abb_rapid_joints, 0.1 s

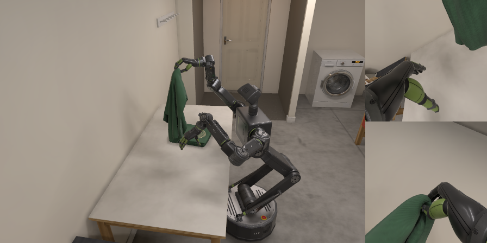R joints 137 7 -60 53 -133 80 -137, 535 -45 699, 77 10 -63, 64 -4 77, 4, tips 17 42 122, 15 63 126, 3 59 125, -13 53 122, -27 55 109. L joints 103 46 -68 102 75 -98 51, 507 207 282, 0 0 -100, -100 0 0, 96, tips 15 12 123, 21 -106 124, 4 -106 125, -13 -107 122, -28 -104 102. Torso joints 314. Base. Camera 652 1519 1201, -7 -87 -49, -99 11 -6
T_ROB_R: MoveAbsJ [136.6,7.1,-59.7,52.7,-133.1,79.8,-137.4], vmax, fine, tool0;
T_ROB_R: g_MoveTo 3.5;
T_ROB_R: Set_thumb [17.1,42.4,122.3];
T_ROB_R: Set_index [15.4,62.6,126.2];
T_ROB_R: Set_middle [3.1,59.4,125.4];
T_ROB_R: Set_ring [-12.7,53.2,122.0];
T_ROB_R: Set_little [-27.3,54.7,109.2];
T_ROB_L: MoveAbsJ [103.5,46.4,-67.8,101.9,75.3,-97.7,51.3], vmax, fine, tool0;
T_ROB_L: g_MoveTo 96.0;
T_ROB_L: Set_thumb [15.1,12.0,123.1];
T_ROB_L: Set_index [21.1,-105.6,124.2];
T_ROB_L: Set_middle [4.0,-106.2,125.3];
T_ROB_L: Set_ring [-12.5,-106.9,121.5];
T_ROB_L: Set_little [-28.1,-104.4,102.2];
Set_torso [313.7];
Set_base [0.0,0.0,0.0];

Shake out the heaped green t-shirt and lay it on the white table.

T_ROB_R: MoveAbsJ [136.7,6.8,-59.8,52.4,-133.3,79.7,-137.3], vmax, fine, tool0;
T_ROB_R: g_MoveTo 0.0;
T_ROB_R: Set_thumb [19.8,71.0,106.8];
T_ROB_R: Set_index [19.5,38.1,116.6];
T_ROB_R: Set_middle [4.2,48.4,120.4];
T_ROB_R: Set_ring [-12.6,53.1,121.7];
T_ROB_L: MoveAbsJ [103.4,46.6,-67.8,101.8,75.3,-97.6,51.1], vmax, fine, tool0;
Set_base [1.1,7.6,-0.5];
